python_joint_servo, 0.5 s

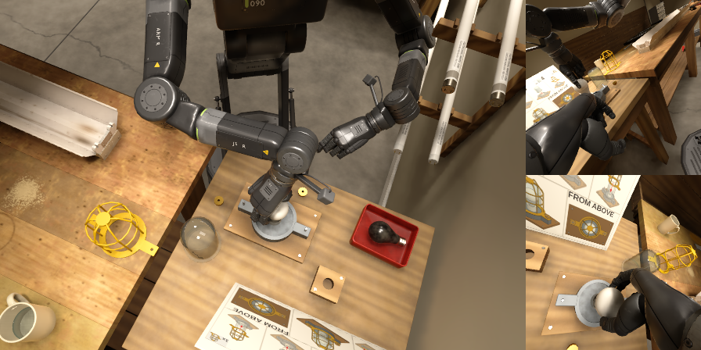R joints 71 14 -73 78 49 -107 116, 520 -61 115, -13 23 -96, 49 -83 -27, 52, tips 16 13 125, 24 80 125, 7 80 125, -10 42 56, -22 42 51. L joints 10 42 -23 113 85 -63 -39, 347 122 59, -6 -35 -94, -36 88 -31, 27, tips 15 -18 124, 16 -76 125, 6 -44 74, -10 -40 66, -22 -39 60. Torso joints 392. Base. Camera 789 -173 947, -39 10 -91, 16 99 4
right.servo_j([1.232, 0.238, -1.283, 1.368, 0.861, -1.869, 2.026])
right.gripper.move(0.052)
right.move_thumb(0.016, 0.013, 0.125)
right.move_index(0.024, 0.080, 0.125)
right.move_middle(0.007, 0.080, 0.125)
right.move_ring(-0.010, 0.042, 0.056)
right.move_little(-0.022, 0.042, 0.051)
left.servo_j([0.181, 0.726, -0.399, 1.969, 1.478, -1.101, -0.688])
left.gripper.move(0.027)
left.move_thumb(0.015, -0.018, 0.124)
left.move_index(0.016, -0.076, 0.125)
left.move_middle(0.006, -0.044, 0.074)
left.move_ring(-0.010, -0.040, 0.066)
left.move_little(-0.022, -0.039, 0.060)
torso.move(0.392)
base.move(0.000, 0.000, 0.000)

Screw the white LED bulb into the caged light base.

right.servo_j([1.255, 0.213, -1.315, 1.325, 0.900, -1.892, 2.151])
right.gripper.move(0.055)
right.move_thumb(0.015, 0.012, 0.125)
right.move_index(0.024, 0.083, 0.125)
right.move_middle(0.007, 0.082, 0.125)
right.move_ring(-0.011, 0.042, 0.056)
right.move_little(-0.021, 0.042, 0.051)
left.servo_j([0.180, 0.726, -0.399, 1.968, 1.478, -1.101, -0.689])
left.move_little(-0.021, -0.039, 0.059)
